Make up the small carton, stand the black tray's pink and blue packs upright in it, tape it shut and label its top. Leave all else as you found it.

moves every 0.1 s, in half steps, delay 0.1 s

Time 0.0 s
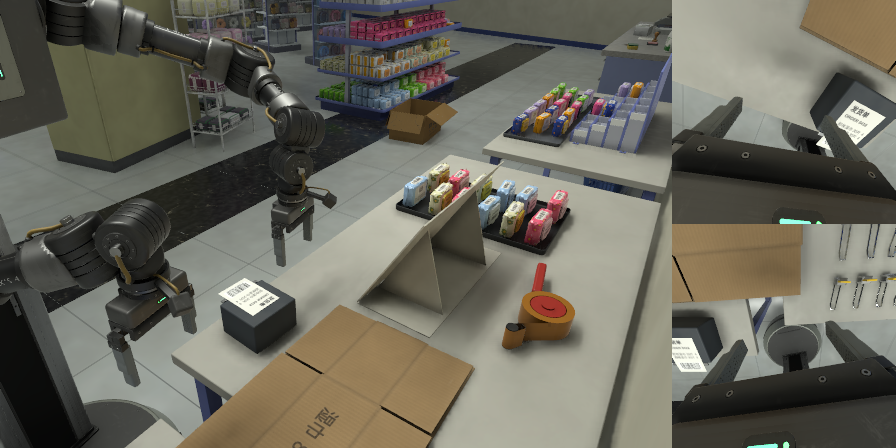C529 R431631383500600500455500411110e357600381 L474646479500600500455500411110e448554528

hold
B497500500
B488500500
B476500500
B464500500
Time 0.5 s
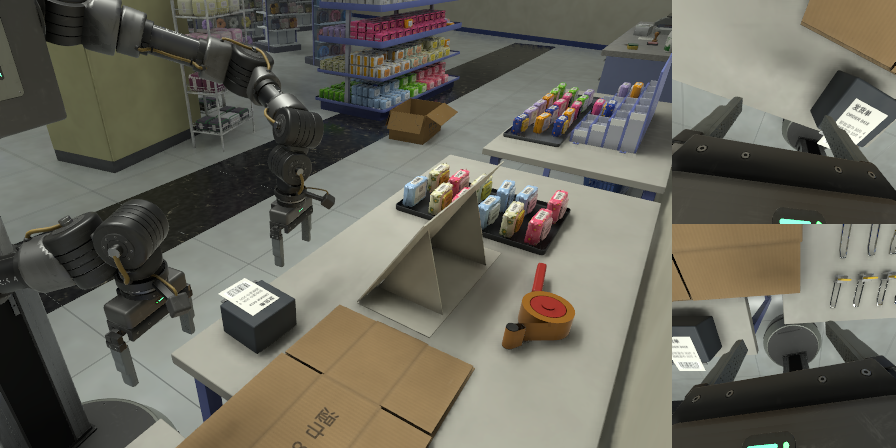C529 R428632385499600500455500411110e353600383 L471647481499600500455500411110e444554530

B454500500
B446500500
B439500500
B435500500
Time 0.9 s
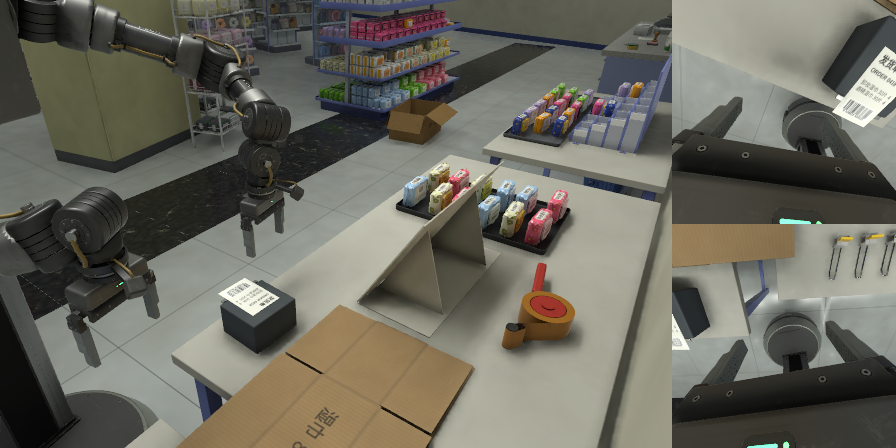C529 R410631394500600500455500411110e339600390 L453646490500600500455500411110e430554537

B433500500
B434500500
B436500500
B443500500
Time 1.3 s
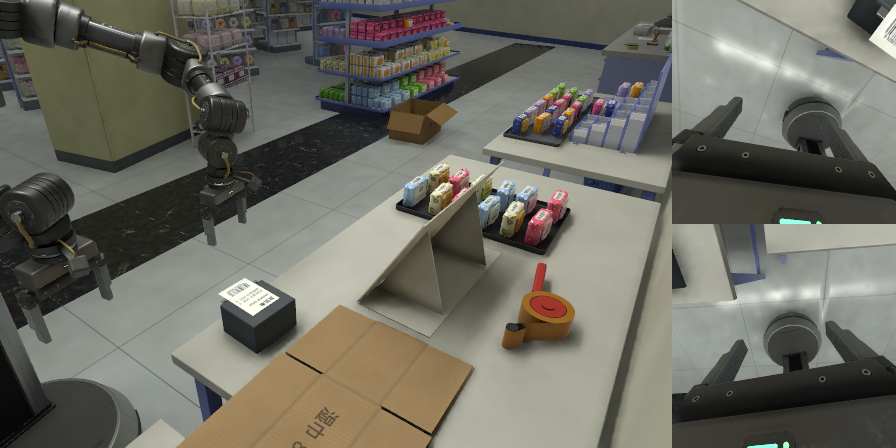C529 R384631406500600500455500411110e314600403 L428646503500600500455500411110e405554550

B448500500
B458500500
R503502498 B469500500
B481500500
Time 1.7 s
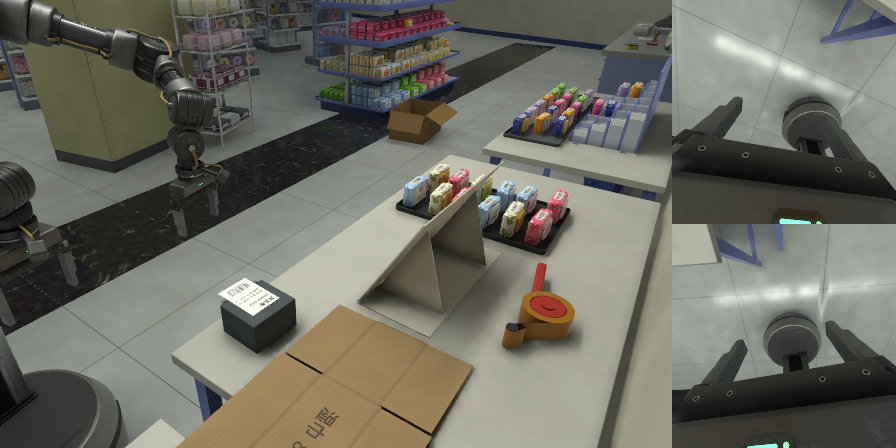C529 R366631416500600500455500411110e294600413 L409646512500600500455500411110e385554560

B492500501
B499500510
B501500525
L501500502 B501500542
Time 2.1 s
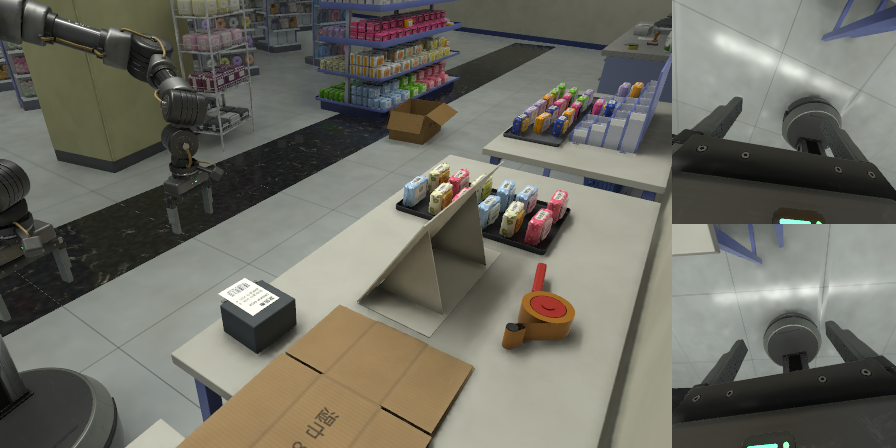C529 R365632418500600500457500410110e290600415 L406646516500600500457500410110e380554563

R498496508 L495498508 B500500555
L496498509 B500500564
R499498506 B500500570
L500500500 B500500570
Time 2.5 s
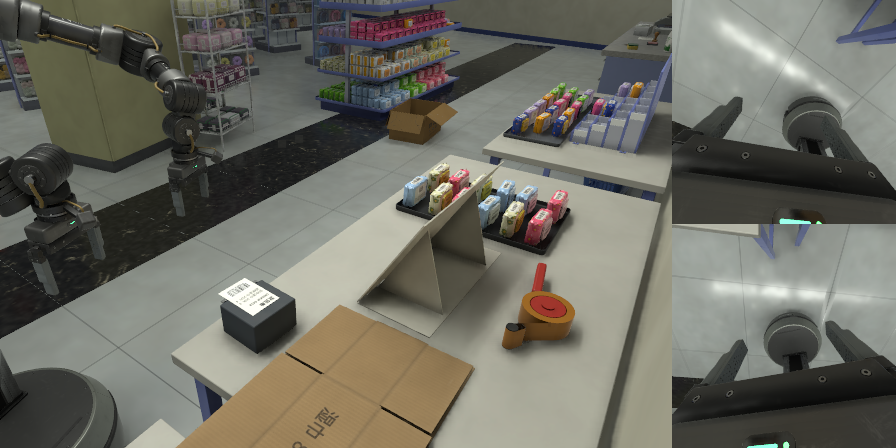C529 R374631439500600500472500404110e300600422 L399646542500600500473500404110e367554582

B500500567
B500500558
B500500546
R499500498 L499498498 B500500531
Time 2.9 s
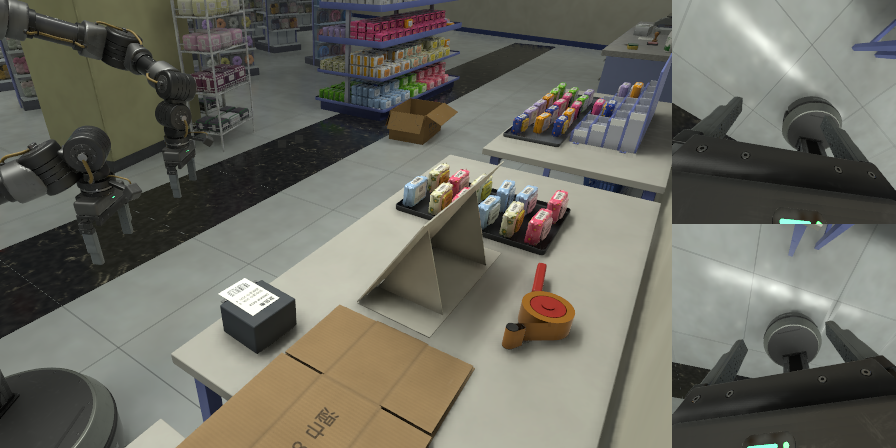C529 R381631463500600500491500400110e312600433 L386647569500600500491500400110e345554603

R500500496 L501498494 B500500515
R502502492 B503500506
L503500493 B510500505
B519500512
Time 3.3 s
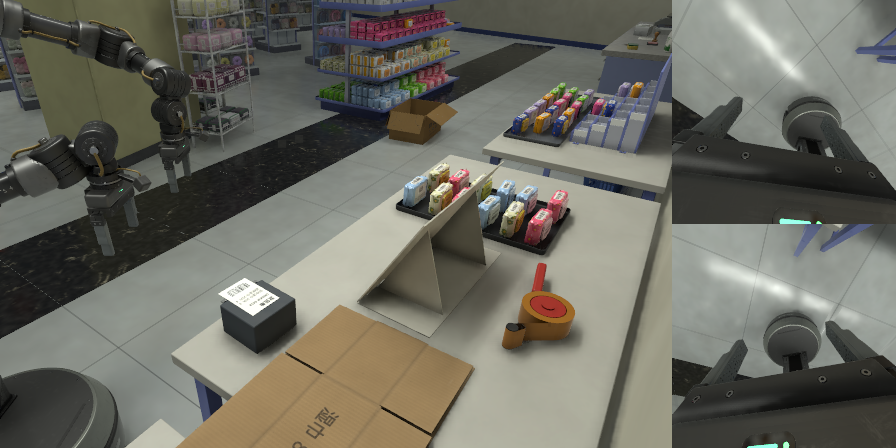C529 R382631468500600500495500400110e315600437 L382646574500600500496500400110e338554608

B527500519
R505502504 B535501525
B543501530
L501502502 B549502534
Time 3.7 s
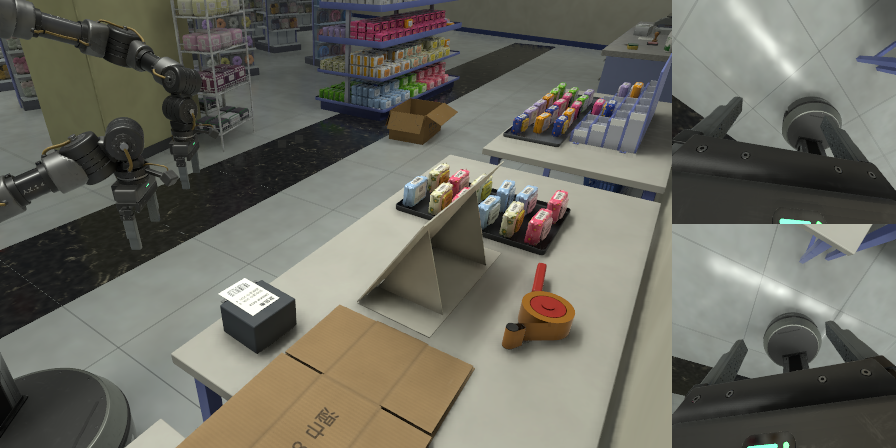C529 R395631476500600500502500400110e328600439 L389646581500600500502500400110e343554612

B555502538
R501500502 L501500502 B561502541
B566502543
B568503547
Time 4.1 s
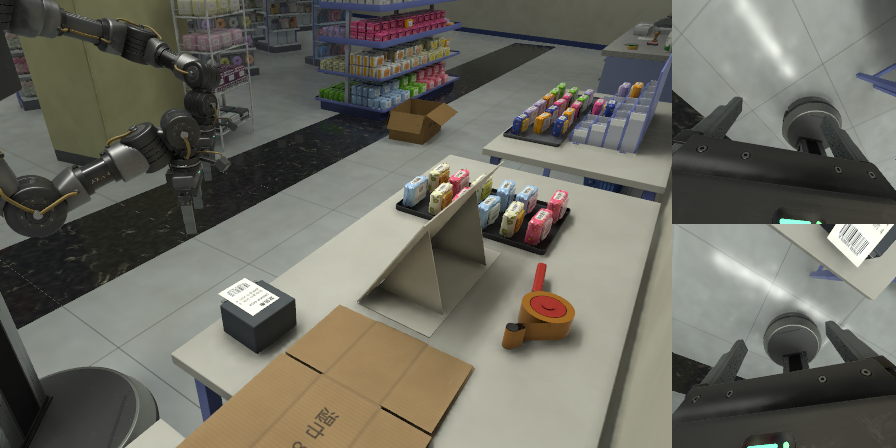C529 R423631495500600500515500401110e364600452 L403646599500600500515500401110e354554624

B570503550
L497500502 B572504550
B571504549
B570503548
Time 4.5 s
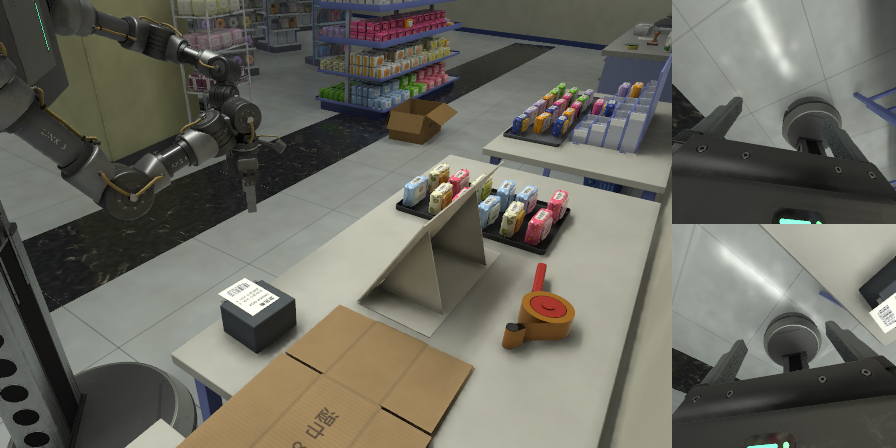C529 R450631522500600500530500404110e398600470 L414646622500600500530500405110e361554639

B569503545
R500500500 B567503545
B564503544
B559503540
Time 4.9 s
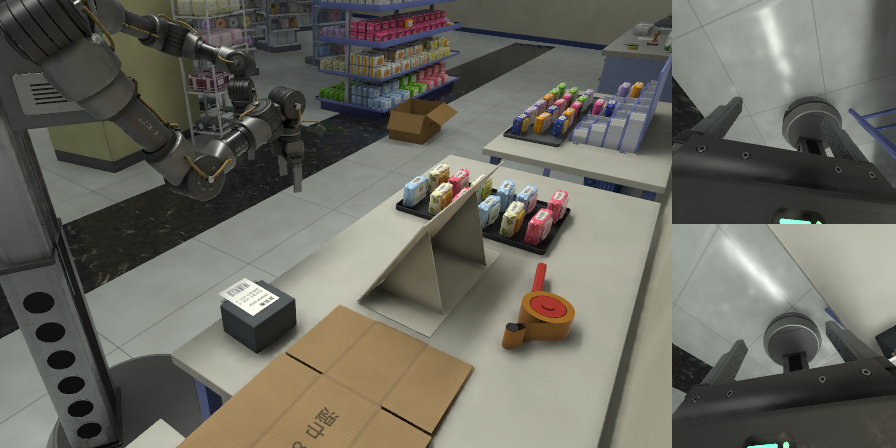C529 R472631549500600500542500409110e427600490 L423646643500600500542500409110e368554653

B552502535
R496498498 B546502530
B540502527
B532501522
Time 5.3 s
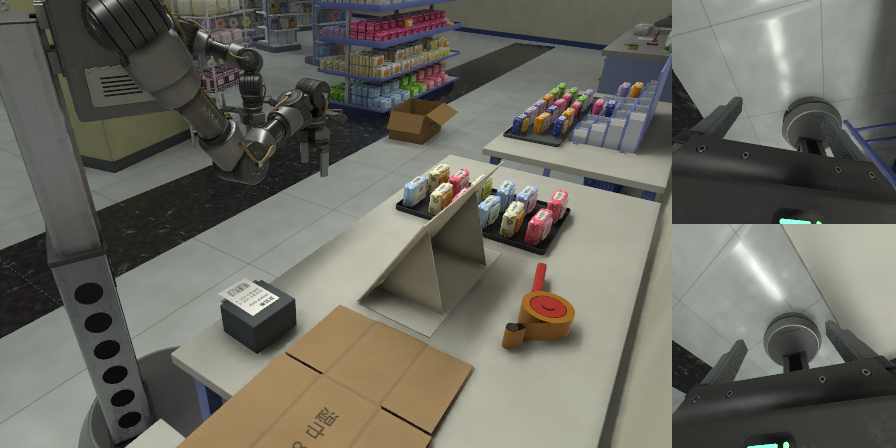C529 R484632569500600500550500414110e443600504 L427647658500600500550500414110e371554661

L499498498 B524501514
R500498496 L501498497 B516501509
L500496496 B508501506
hold
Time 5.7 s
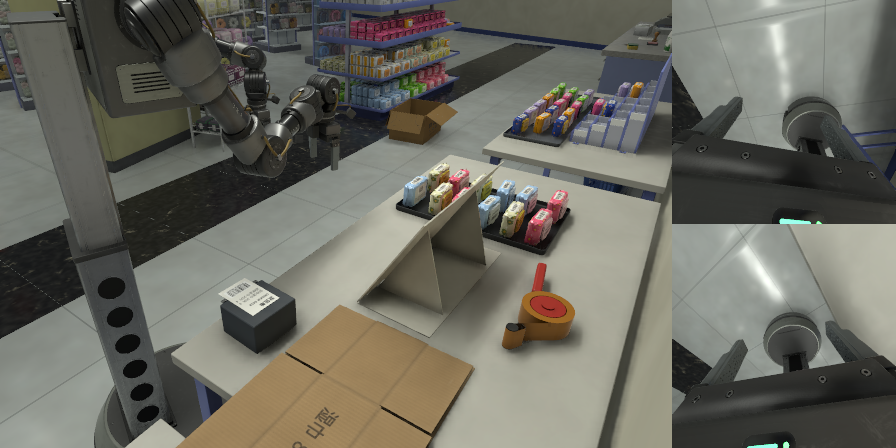C529 R490632578500600500554500416110e453600514 L429647665500600500554500416110e374554667

hold
hold
hold
hold
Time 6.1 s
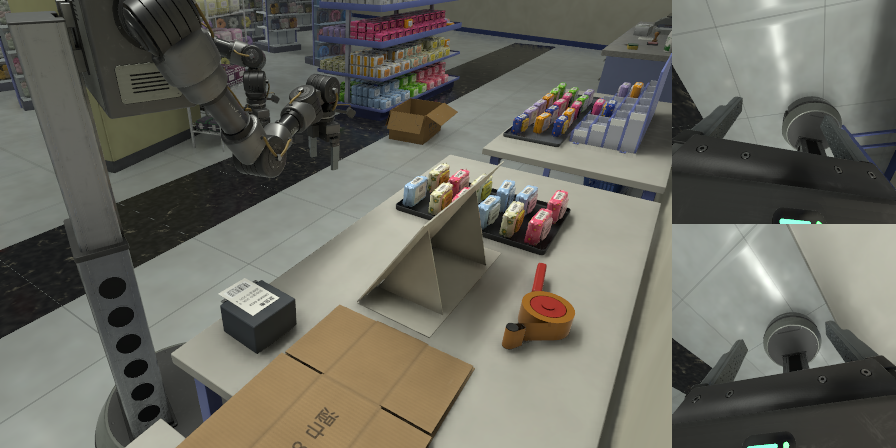C529 R489631578500600500554500416110e453600514 L429646664500600500554500416110e373554667

hold
hold
hold
B500500500
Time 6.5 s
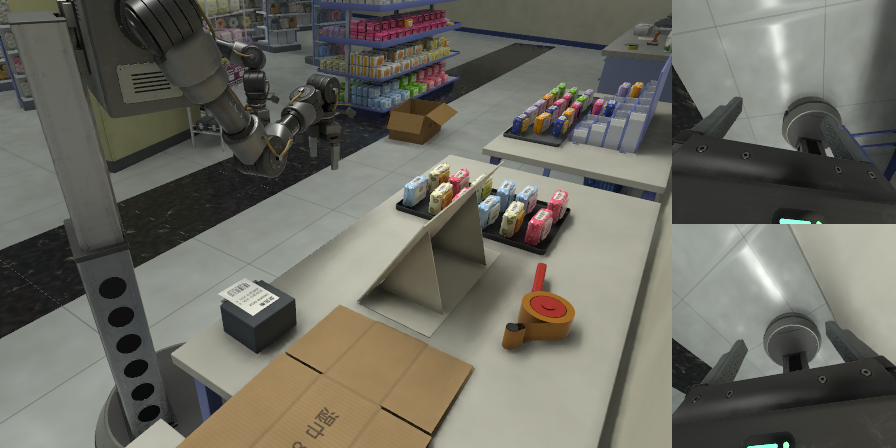C529 R489631578500600500554500416110e453600514 L429646665500600500554500416110e373554667

R507500503501498497500
R519500507501492490500
R533498512501486483500
R548494517503478475500
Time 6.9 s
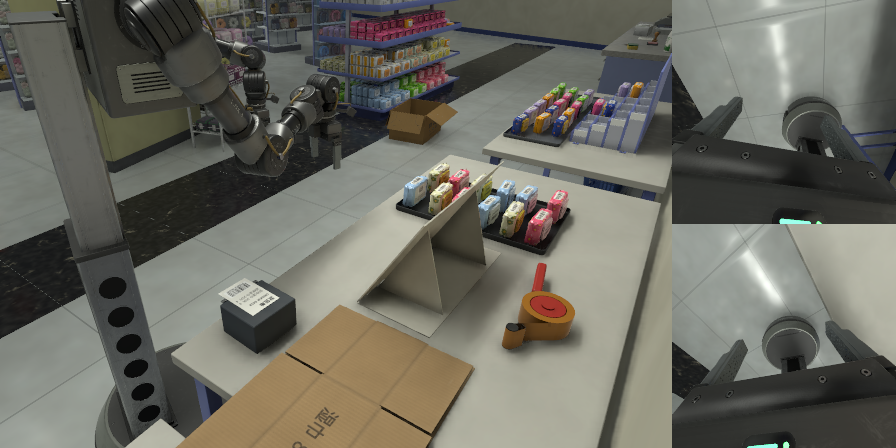C529 R493631580506600501558497418110e455600514 L428646665500600500554500416110e373554667

R562490528504472469500
R571488536506464464500
R577486545505456459500
R578482551506448456500
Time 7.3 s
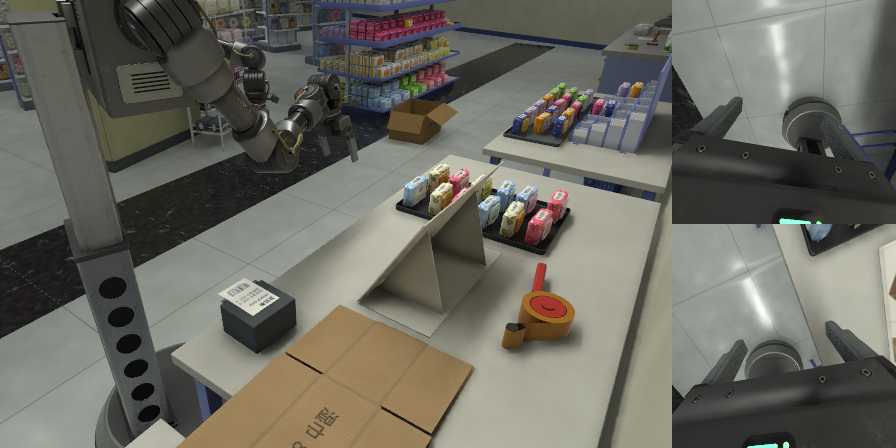C529 R506629586529596508573484434110e463597512 L429646665500600500554500416110e373554667

R575478557505440455500e558476483
R567482560504432457500e566470481
R556488557502424461500e571462478
R545496547496418467500e573458474
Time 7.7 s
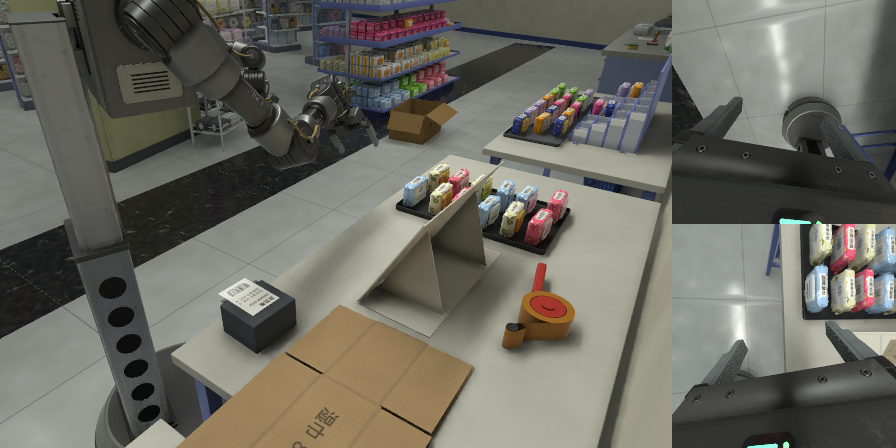C529 R518626597546585525586463465110e472593510 L428646665500600500554500416110e373554667

R534504528490416473500e577450469
R529514506484412477500e581442464
R532516476477408481500e585432455
R544514442472408485500e588420448
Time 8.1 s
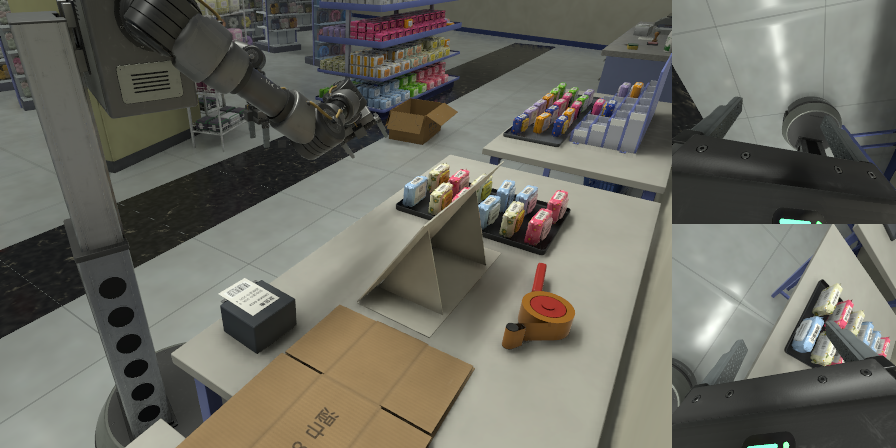C529 R525627601542579544582446519110e487583505 L429646665500600500554500416110e373554667

R563502407466408483500e591404437
R585484378464410480500e589390427
R606460351465412477500e585376413
R618436329468414475500e575368400
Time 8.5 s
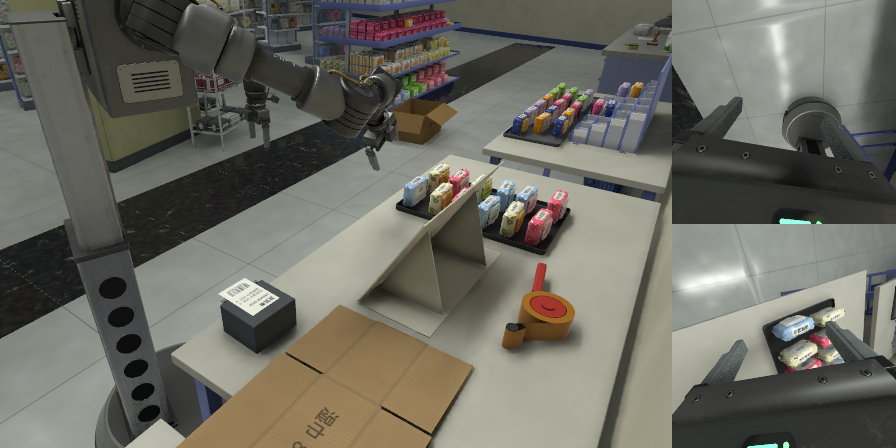C529 R539627583524585546545448573110e504565493 L429646665500600500554500416110e373554667

R617420316471416476500e556368393
R603412308477422479500e540372389
R582412304483430484500e520382384
R559414309489440490500e507396390
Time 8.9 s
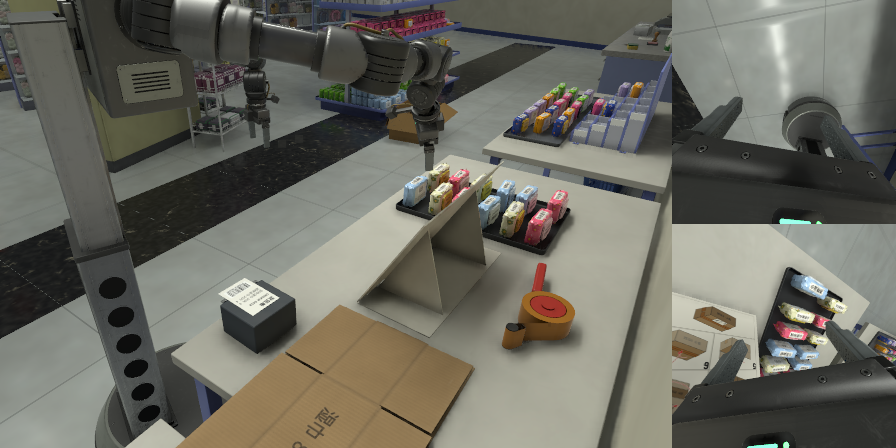C529 R563609542513590541484461591110e517534466 L429646665500600500554500416110e373554667

R539416314496446493500e493408389
R519420324501450494500e482420391
R502430339508456498500e473436402
R488438355511462498500e470450406
